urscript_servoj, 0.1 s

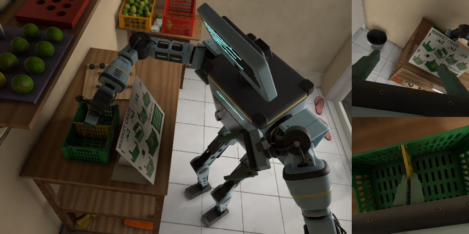R joints 118 46 -111 84 -112 66 82, 636 -371 102, 36 -25 -90, -58 -81 -1, 4. L joints 103 60 -22 141 96 -94 -121, 365 209 444, 66 -45 -61, -42 -89 20, 110. Torso joints 435. Base. Camera 776 458 1145, -40 -50 -77, -85 52 10
servoj([2.0532, 0.7964, -1.9353, 1.4624, -1.9584, 1.1594, 1.4376]) # right
rq_move(246) # right
servoj([1.7990, 1.0421, -0.3821, 2.4656, 1.6682, -1.6380, -2.1036]) # left
rq_move(0) # left
set_torso([0.435])
set_base([0.000, 0.000, 0.0000])

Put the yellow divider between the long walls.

servoj([2.0484, 0.7954, -1.9359, 1.4588, -1.9572, 1.1552, 1.4360]) # right
rq_move(255) # right
servoj([1.7989, 1.0410, -0.3837, 2.4645, 1.6666, -1.6380, -2.1042]) # left
set_base([0.000, 0.000, 0.0001])
